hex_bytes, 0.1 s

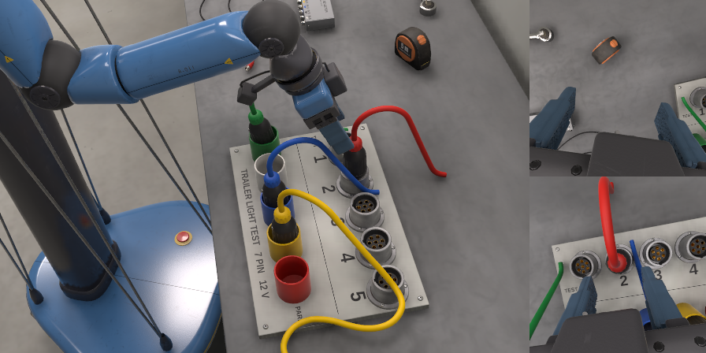R 31 775 760, 36 93 5, 15 0 -99, 54. L 118 683 1068, 23 97 -6, -26 0 -96, 94. Base. Camera 922, -8 75 66, 99 10 0

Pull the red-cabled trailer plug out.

80080180E8008008006D1800800800800800800000800800800
